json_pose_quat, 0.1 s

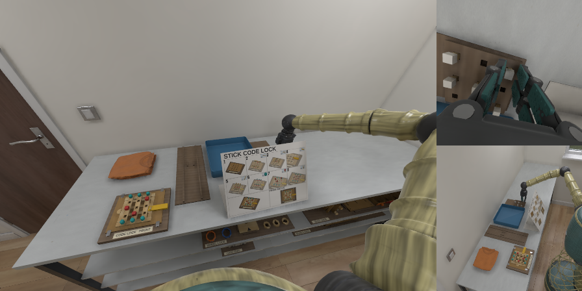R 718 -595 897, 0 0 -100, -100 8 0, 22. Base. Camera 135 -24 1501, 77 -21 -60, -27 -96 0
{"arm": {"position": [0.718, -0.595, 0.897], "rotation": [0.001, 0.678, -0.735, 0.002], "gripper": 0.022}, "base": [0.000, 0.000, 0.000]}

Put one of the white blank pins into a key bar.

{"arm": {"position": [0.717, -0.594, 0.897], "gripper": 0.000}}
